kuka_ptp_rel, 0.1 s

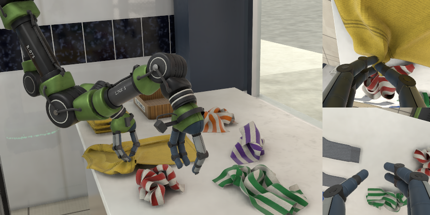R joints 46 21 97 -17 -82 -157, 446 -642 212, 0 0 -100, -31 95 0, 30, tips 0 -24 146, 12 23 147, -12 23 147. L joints -57 7 89 -28 -67 -95, 382 -217 63, 0 -42 -91, 96 24 -11, 0, tips 0 5 146, 12 -6 146, -12 -5 147. Torso joints 721. Base. Camera 137 -1485 644, 27 91 -30, 95 -30 -5

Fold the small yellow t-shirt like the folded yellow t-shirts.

R: GRIP(29.7)
L: PTP_REL {A1 0.79, A2 -1.63, A3 1.37, A4 1.12, A5 2.68, A6 0.57}
L: GRIP(0.3)
